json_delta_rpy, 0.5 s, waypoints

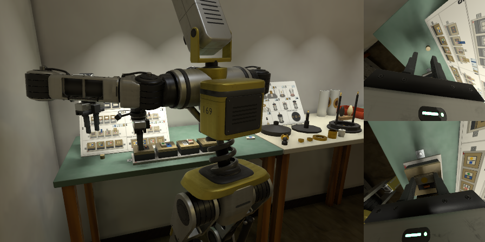R 319 176 66, 0 1 -100, 98 -21 0, 44. L 421 350 141, 0 0 -100, 53 -85 0, 34. Base. Camera -608 460 429, 85 -45 -26, -47 -88 -2

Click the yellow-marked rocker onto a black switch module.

{"right": {"position": {"x": -0.6, "y": -1.0, "z": -0.5}, "rotation": {"roll": -0.4, "pitch": 0.2, "yaw": 0.0}, "grip": 0.54}, "left": {"position": {"x": 0.0, "y": 0.0, "z": 0.4}}, "base": {"forward": -0.1, "left": -0.1, "turn_left": 0.0}}
